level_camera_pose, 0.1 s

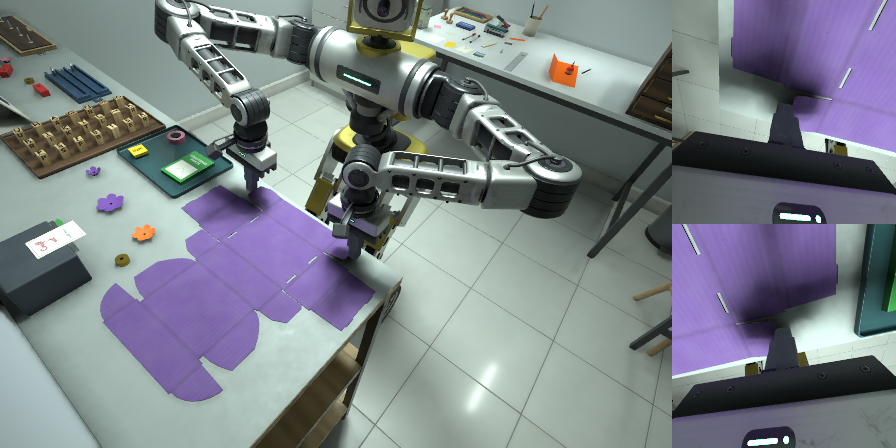R -147 588 670, -7 100 5, -79 -8 61, 0. L 92 587 485, 6 100 -6, -79 9 61, 0. Base. Camera 618, 6 72 69, 100 -9 0
R463647418493600505421492561000 L523647371506600494421509561000 B500500500

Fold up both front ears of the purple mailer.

R465645418494600504420492559000 L524644375506600495420508560000
